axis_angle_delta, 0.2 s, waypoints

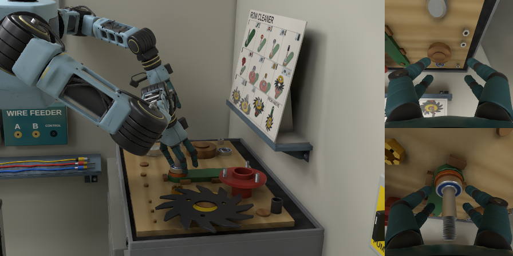R 451 43 64, 37 15 -92, -37 93 0, 57, tips 18 -37 131, 19 36 131, -19 35 131, -19 -35 131. L 450 273 177, 43 0 -90, 0 100 0, 62, tips 18 39 131, 19 -39 131, -19 -38 131, -19 39 131. Base. Camera 217 -1198 563, 19 93 -30, 98 -19 4

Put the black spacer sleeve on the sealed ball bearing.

right position: 0.0 0.0 1.8; gripper: 5.5; thumb: 0.0 0.3 0.0; index: 0.0 -0.3 0.0; middle: 0.0 -0.2 0.0; ring: 0.0 0.2 0.0
left gripper: 6.2; thumb: 0.0 0.0 0.0; index: 0.0 0.0 0.0; middle: 0.0 0.0 0.0; ring: 0.0 0.0 0.0
